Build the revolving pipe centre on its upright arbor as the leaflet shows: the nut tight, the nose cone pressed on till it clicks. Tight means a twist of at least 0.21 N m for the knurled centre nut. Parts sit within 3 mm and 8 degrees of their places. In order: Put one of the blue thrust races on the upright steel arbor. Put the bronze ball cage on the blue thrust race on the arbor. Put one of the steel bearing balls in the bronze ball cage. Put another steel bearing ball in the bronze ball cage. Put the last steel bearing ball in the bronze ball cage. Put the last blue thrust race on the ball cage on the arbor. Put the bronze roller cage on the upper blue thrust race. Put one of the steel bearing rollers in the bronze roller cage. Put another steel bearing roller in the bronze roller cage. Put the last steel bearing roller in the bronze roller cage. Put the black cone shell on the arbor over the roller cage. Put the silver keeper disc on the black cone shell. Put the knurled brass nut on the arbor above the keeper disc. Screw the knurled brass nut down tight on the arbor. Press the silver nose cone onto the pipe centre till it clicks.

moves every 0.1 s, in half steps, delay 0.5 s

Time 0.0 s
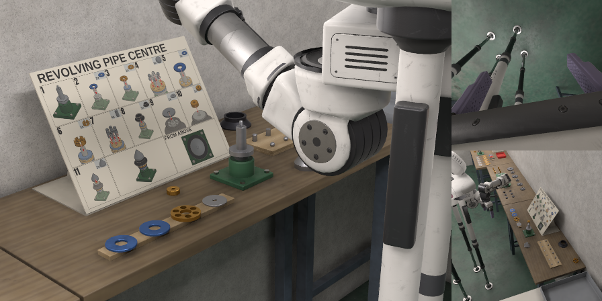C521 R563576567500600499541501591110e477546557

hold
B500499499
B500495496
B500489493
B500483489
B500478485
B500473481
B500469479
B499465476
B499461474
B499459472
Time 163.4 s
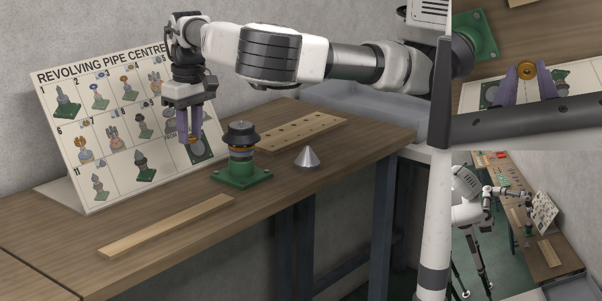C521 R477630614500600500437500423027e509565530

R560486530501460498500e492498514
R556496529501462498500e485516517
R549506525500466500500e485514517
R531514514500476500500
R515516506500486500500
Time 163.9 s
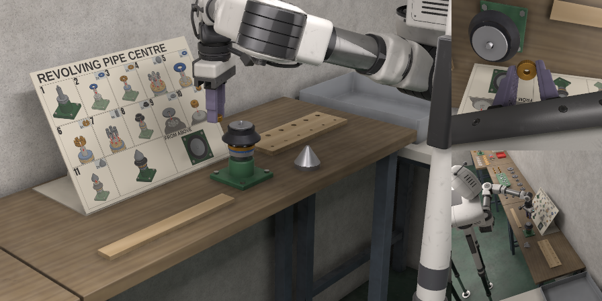C521 R491623622499600500469500405027e510556533

hold
R499504502
hold
R500500500
hold
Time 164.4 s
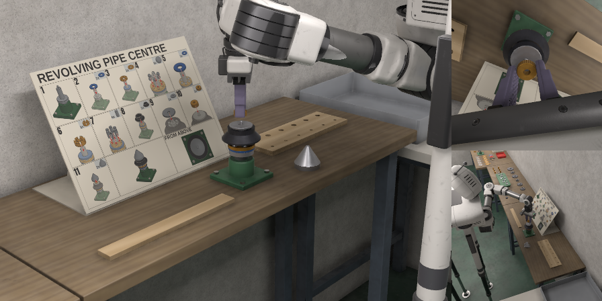C521 R501624627500600500494500400027e508558536

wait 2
R500504500
R500508500
R500510500
R500508500
R500508500
R500506500
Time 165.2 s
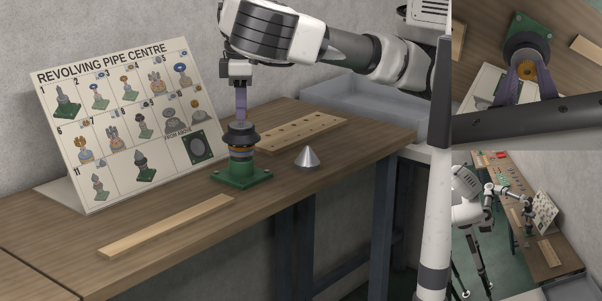C521 R501625627500600500494500400027e508559536

hold
hold
R500502500500542500500
R500502500500586500500
R500502500500608500500
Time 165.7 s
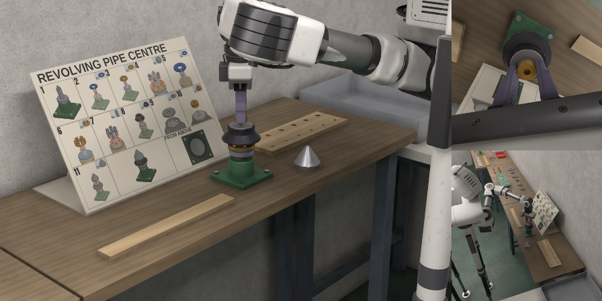C521 R501627627500600500494500400027e507560536

R500500500500610500500
R500500500500612500500
R500500500500612500500e492536500
R500500500499610502500
R500500500499610502500
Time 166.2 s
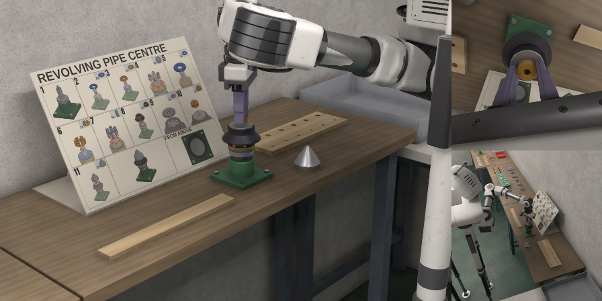C521 R501627627500600500458500409027e506563536

R500500500499610502500
R500500500500610500500
R500500500500610500500
R500500500499612502500
R500500500499610502500
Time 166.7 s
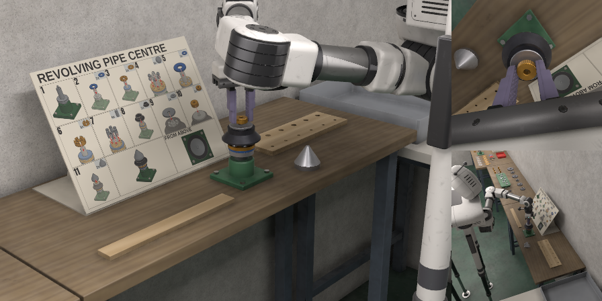C521 R501627627500600500403500476027e505570535

R500500500499610502500e495528503
R502500501500610500500
R502500501500610500500
R502500501500610500500
R502500501499610502500
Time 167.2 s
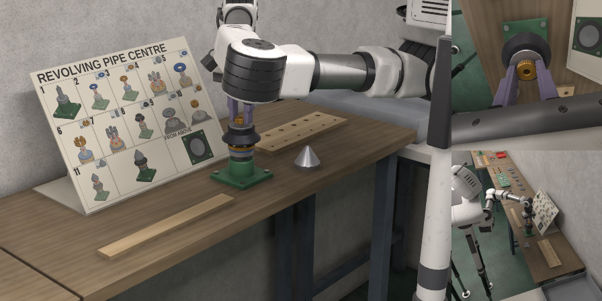C521 R501627627500600500426500567027e504575536

R500500500499610502500
R500500500498612499500e499496504
R500500500498612499500e501480502
R500500500498604501500
R500500500499566502500
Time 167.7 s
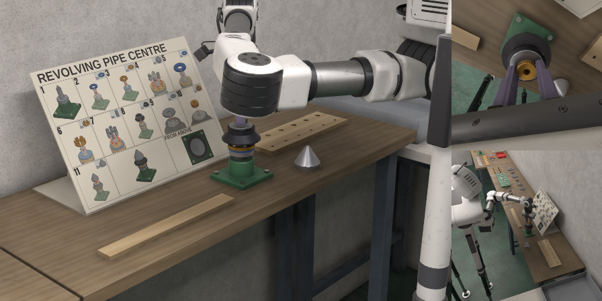C521 R501627627500600500524500597027e503582536

hold
R500500500500504500500
hold
hold
R500500500500500500515
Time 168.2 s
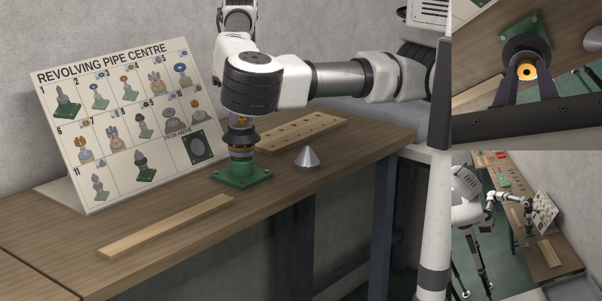C521 R501627627500600500593500537027e503581537

R500500500500500500507
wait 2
R500500500500492500500
R500500500500454500500
R500500500500410500500
R500500500500386500500
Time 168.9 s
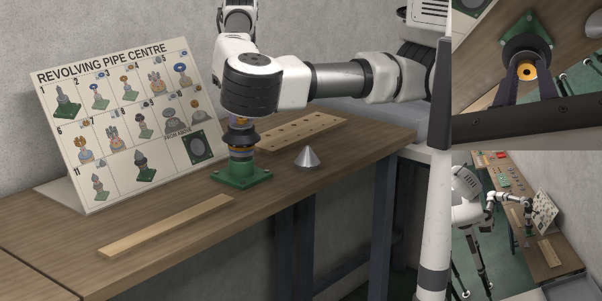C521 R501627627500600500594500533029e503581537

R500500500500382500500
R500500500500382500500
R500500500502382501500
R501500498502380501500
R500500500502380499500
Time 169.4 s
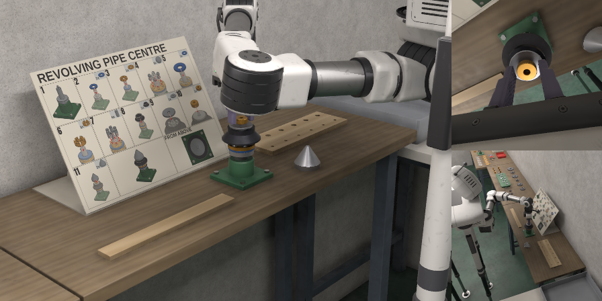C521 R501627627500600500573500569034e503578536

R500500500501382498500
R500500500501382498500
R500500500500382500500
R500500500500380500500
R500498500500382500500
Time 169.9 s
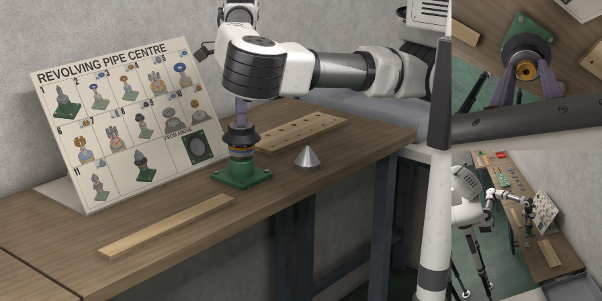C521 R501627627500600500476500597034e504572536

R500500500502382501500
R500500500502382501500
R500500500500380500500
R500500500501380498500e507472504
R500500500500382500500e499500498
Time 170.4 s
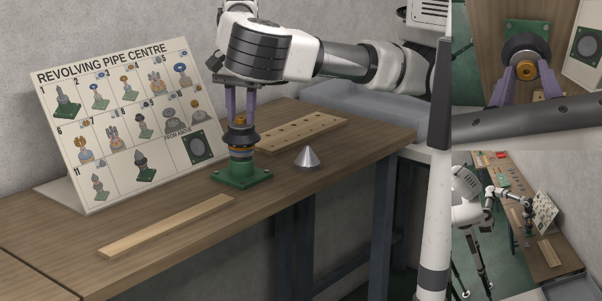C521 R501627627500600500404500526034e506564536

R500500500502382501500
R500500500500382500500e499506498
R500500500500380500500e498506499
R500500500500380500500
R500500500500382500500e500498500
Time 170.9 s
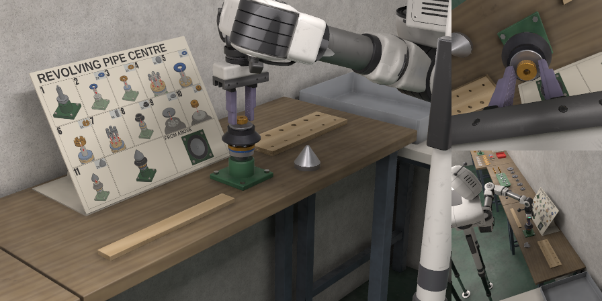C521 R501627627500600500423500437034e508558537

R500498500500382500500e498504499
R500500500500382500500
R500500500500388500500
R500500500500428500500
hold
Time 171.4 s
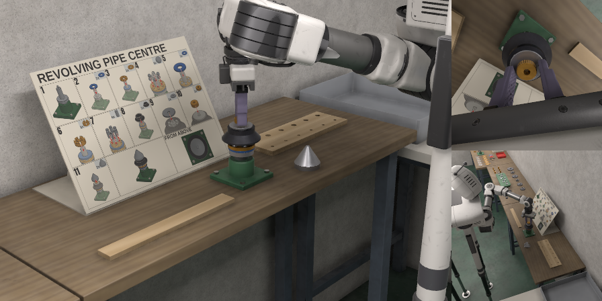C521 R501627627500600500528500404034e508558537

R500500500500496500500
hold
hold
R500500500500500500489
hold
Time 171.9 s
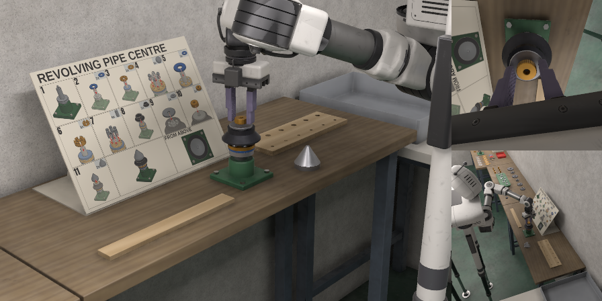C521 R501627627500600500589500455034e509554537

hold
hold
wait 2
R500500500500508500500
R500500500500544500500
R500500500500584500500
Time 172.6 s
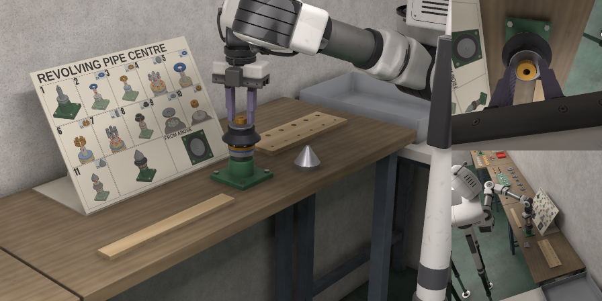C521 R501627627500600500590500457028e509554538

R500500500500604500500e489538493
R500500500500608500500
R500500500500610500500
R500500500500610500500
R500500500500610500500
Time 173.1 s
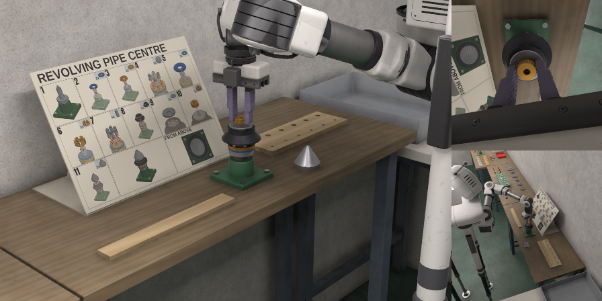C521 R501627627500600500574500433027e508556537

R500500500500610500500e492534498
R500500500500610500500
R500500500500610500500
R500500500500610500500
R500500500500610500500
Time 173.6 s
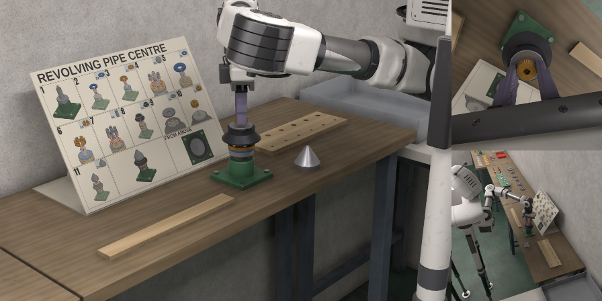C521 R501627627500600500486500401027e506565536

R500500500499610502500
R500500500499610502500e495526503
R500500500500610500500
R500500500500610500500
R500500500500610500500
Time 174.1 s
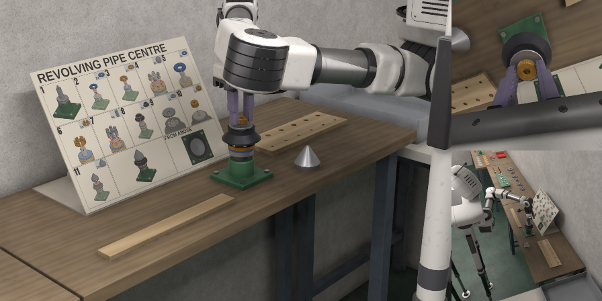C521 R501627627500600500415500448027e505571536

R500500500500610500500
R500500500499610502500
R500500500499610502500e496522507
R500500500500610500500
R500500500500610500500
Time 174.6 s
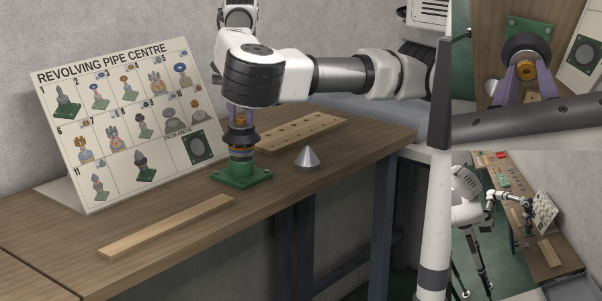C521 R501628627500600500414500551027e503578536

R500500500499610502500e500496500
R500500500499610502500e502478499
R500500500498610499500
R500500500498610499500
R500500500499610502500
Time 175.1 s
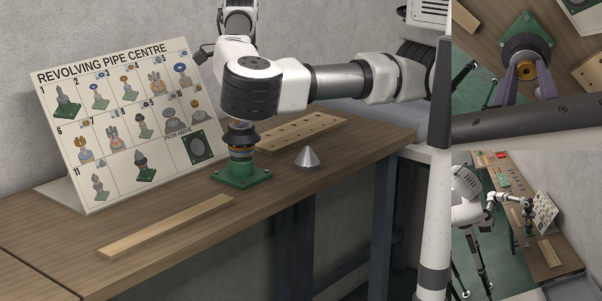C521 R501628627500600500494500600027e503583537

R500500500499604502500
R500500500500568500500
hold
R500500500500504500500
hold
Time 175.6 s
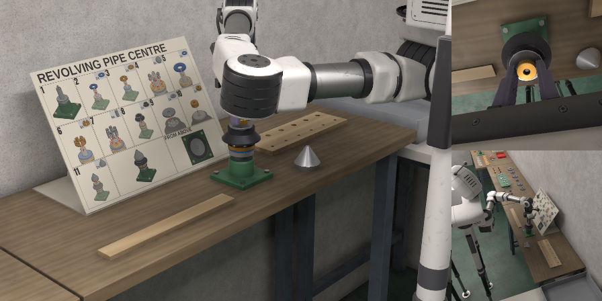C521 R501628627500600500579500561027e503582537

R500500500500500500514
R500500500500500500507
hold
hold
hold
hold
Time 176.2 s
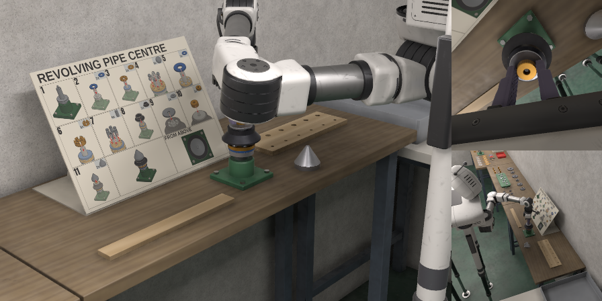C521 R501628627500600500594500534027e503583537

R500500500500492500500
R500500500500454500500
R500500500500410500500
R500500500500386500500
R500500500500382500500
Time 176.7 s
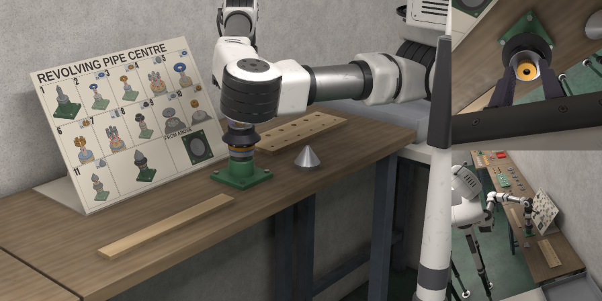C521 R501628627500600500594500534034e503583537

R500500500500382500500
R500500500502382499500
R500500500502382499500
R500500500500382500500
R500500500500382500500
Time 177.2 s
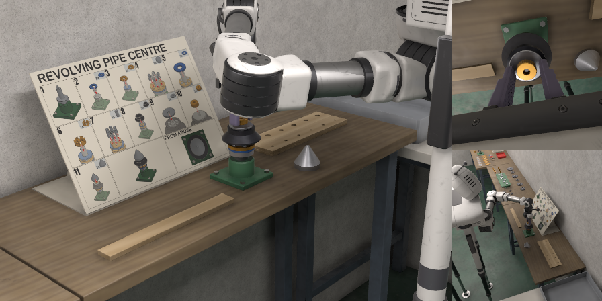C521 R501628627500600500547501589034e503580537

R500500500500382500500
R500500500502380499500
R500500500502380499500
R500500500500382500500
R500500500500382500500
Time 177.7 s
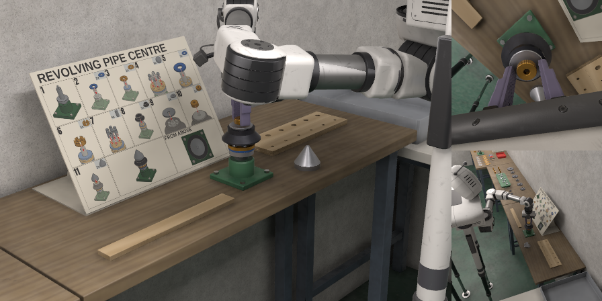C521 R501628627500600499455500590034e504575536

R500500500500382500500
R501500498500382500500
R500498500500382500500
R500498500502382501500e508474500
R500500500502382501500
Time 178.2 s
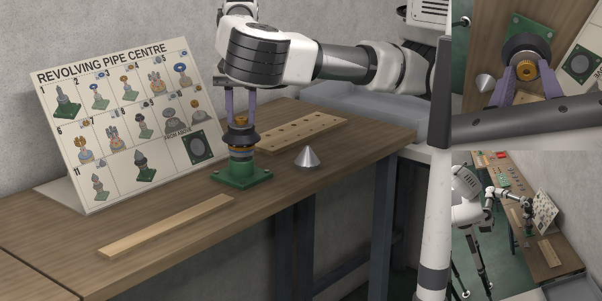C521 R501628627500600500400500494034e505567536

R500502500502382499500
R500500500501382498500e502494501
R500500500500382500500e499502502
R500500500500382500500e498506501
R500500500500380500500e498504499
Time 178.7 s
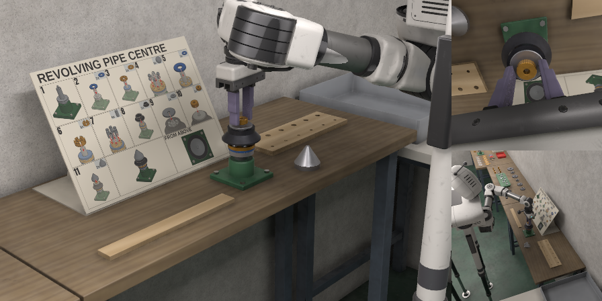C521 R501628627500600500455500410034e507559536

R500498500500380500500
R500500500500390500500
R500500500500430500500
R500500500500472500500
R500500500
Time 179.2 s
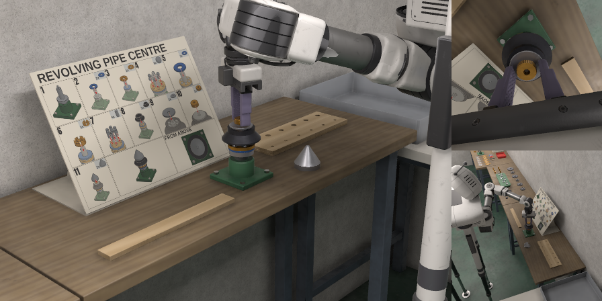C521 R501628627500600500556500417034e508559536

hold
R500500500500500500489
hold
hold
hold
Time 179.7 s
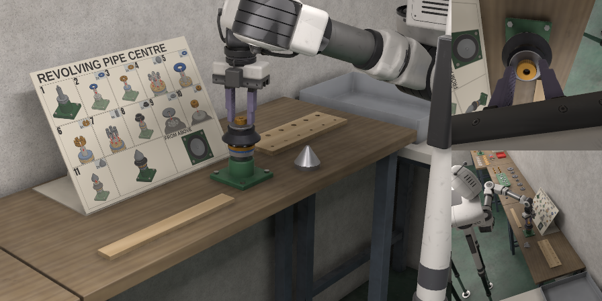C521 R501628627500600500590500457034e509554537

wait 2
R500500500500508500500
R500500500500544500496e493522496
R500500500500584500500
R500500500500604500500
R500500500500608500500
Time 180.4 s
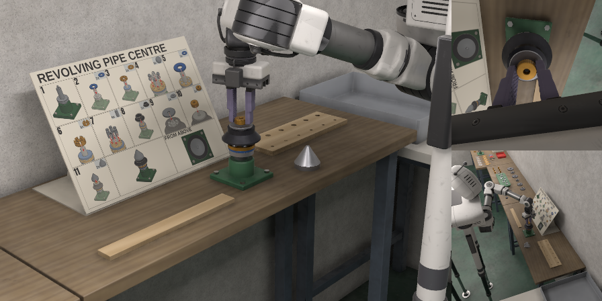C521 R501628627500600500590500457027e509554537

R502500501500610500500
R502500501500610500500e491538496
R502500501500610500500
R500500500500610500500
R500500500500610500500
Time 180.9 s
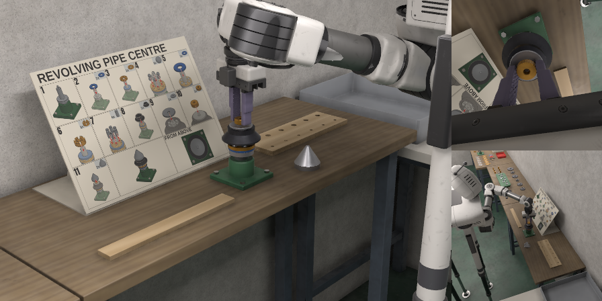C521 R501628627500600500552500414027e507559536

R500500500499610502500
R500500500499610502500
R500500500498610501500e493528502
R500500500498610499500
R500500500500610500500
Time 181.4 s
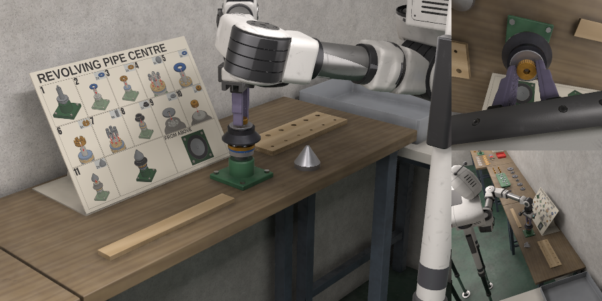C521 R501628627500600500449500414027e505569536

R500500500500610500500
R500500500500610500500
R500500500500610500500
R500500500499610502500
R500500500499610502500e497522505
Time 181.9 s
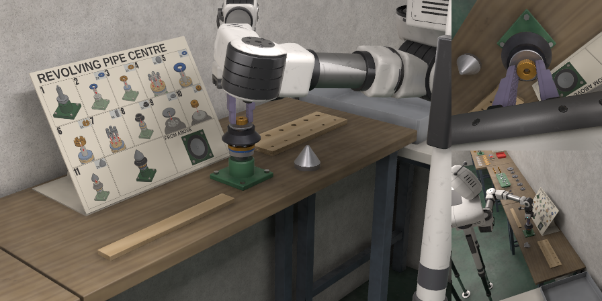C521 R501628627500600500401500485027e504574536

R500500500500610500500
R500500500500610500500
R500500500500610500500
R500500500499610502500
R500500500499610502500e502480501
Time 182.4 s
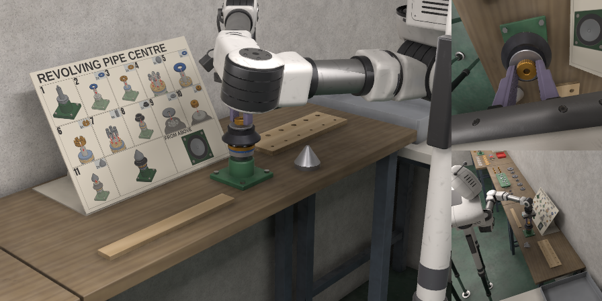C521 R501628627500600500432500574027e503579536

R500500500499610502500
R500500500498610499500
R500500500498610499500
R500500500500604500500
R499500502499568502500
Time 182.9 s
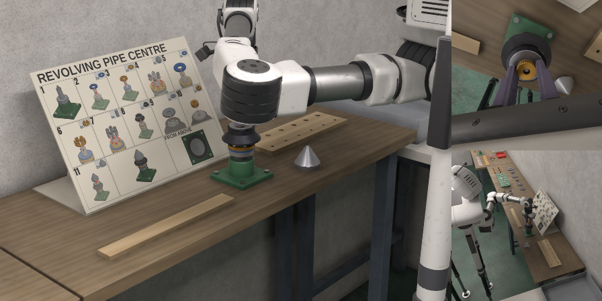C521 R501628627500600500523500597027e503584537

hold
R499500502500504500500
hold
hold
R500500500502500501515
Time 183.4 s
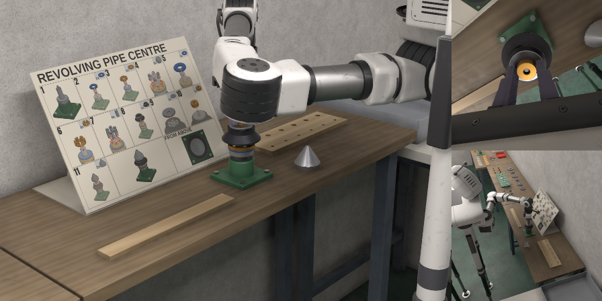C521 R501628627500600500592500539027e503583537

R499500502502500501507
hold
R499500502500498500500
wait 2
R501500498500492500500
R501500498500454500500
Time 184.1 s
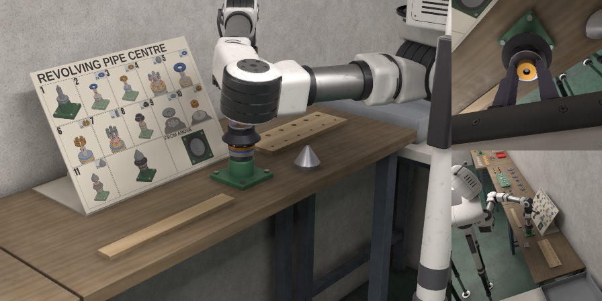C521 R501628627500600500594500534028e503584537

R500500500500410500500
R500500500500386500500
R500500500501382498500
R500500500502382499500
R500500500502382501500
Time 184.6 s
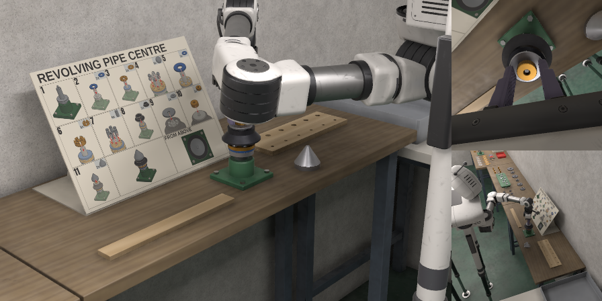C521 R501628627500600500592500539034e503583537

R500500500500382500500
R500500500501382498500
R500500500501382498500
R500500500500380500500
R500500500500380500500
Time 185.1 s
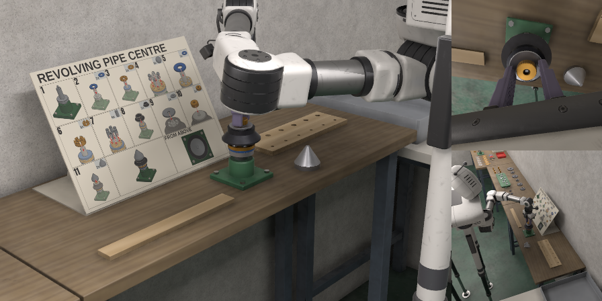C521 R501628627500600500517500599034e503578536

R500500500502382501500
R500500500502382501500
R500498500500382500500
R500500500501382498500
R500500500501382498500
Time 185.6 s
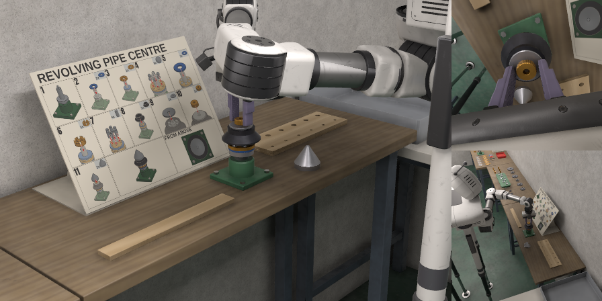C521 R501628627500600500429500571034e504573536

R501500498500382500500
R500498500500382500500
R500500500500382500500
R500500500502380501500e508476500
R500500500502380501500e501504498
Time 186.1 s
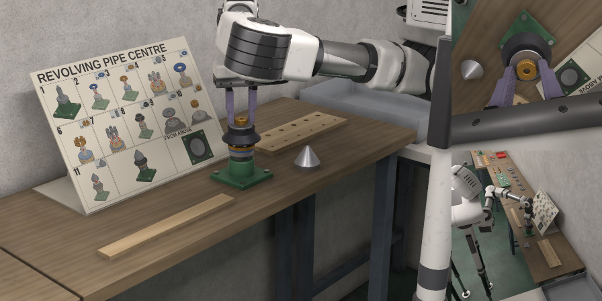C521 R501628627500600500404500474034e506566536

R500500500500382500500e498504499
R500500500500382500500e501492502
R500500500500382500500e499500502
R500500500500382500500
R500500500501390498500e503488503
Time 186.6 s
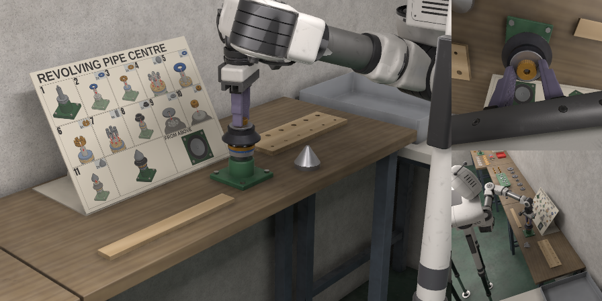C521 R501628627500600500476500403034e508558537

R500500500500428500500
R500500500500470500500
R500500500
hold
R500500500500502500489
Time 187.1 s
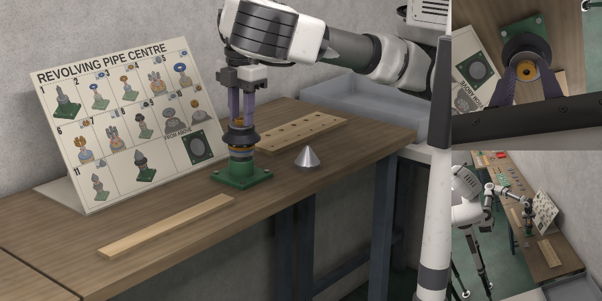C521 R501628627500600500579500439034e508557537

hold
hold
hold
hold
hold
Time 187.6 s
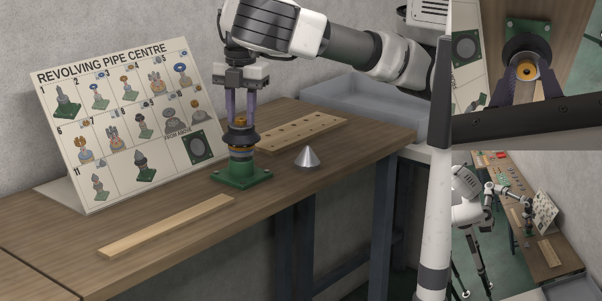C521 R501628627500600500591500458034e508556537

R500500500500506500500
R500500500500544500500
R500500500500584500500
R500500500500606500500
R500500500500610500500
R500500500500610500500e491536496
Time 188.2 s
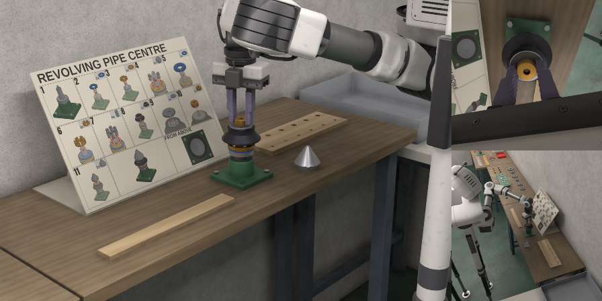C521 R501628627500600500590500456027e508556537

R500500500500610500500
R500500500500610500500
R500500500500610500500
R500500500499610502500
R500500500499610502500e494530500
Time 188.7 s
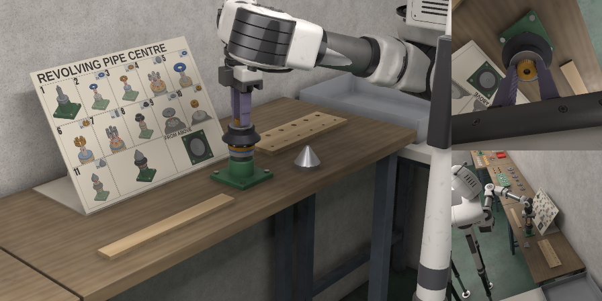C521 R501628627500600500524500403027e506563536

R500500500500610500500
R500500500500610500500
R500500500500610500500
R500500500500610500500
R500500500498610499500
